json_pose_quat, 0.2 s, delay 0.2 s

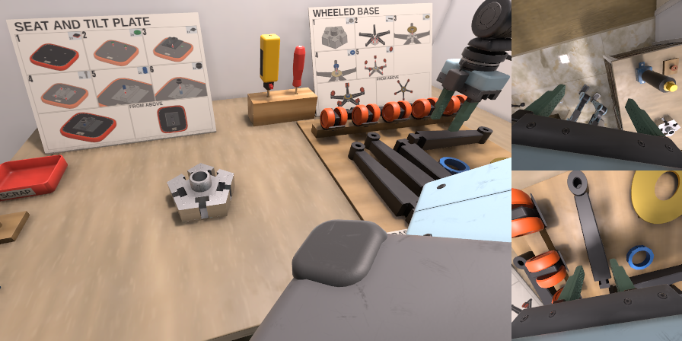R 171 -747 80, 1 0 -100, -73 69 0, 48. L 502 264 275, 0 0 -100, 44 -90 1, 110. Base. Head -52 40. Camera 206 -67 362, 47 -60 -65, -79 -62 0
{"right": {"position": [0.171, -0.747, 0.080], "rotation": [0.005, -0.396, 0.918, 0.000], "gripper": 0.048}, "left": {"position": [0.502, 0.264, 0.275], "rotation": [0.003, 0.975, 0.224, 0.001], "gripper": 0.110}, "base": [0.000, 0.000, 0.000], "head": [-0.908, 0.705]}

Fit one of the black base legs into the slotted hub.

{"right": {"position": [0.169, -0.747, 0.045], "rotation": [0.005, -0.397, 0.918, 0.000]}}
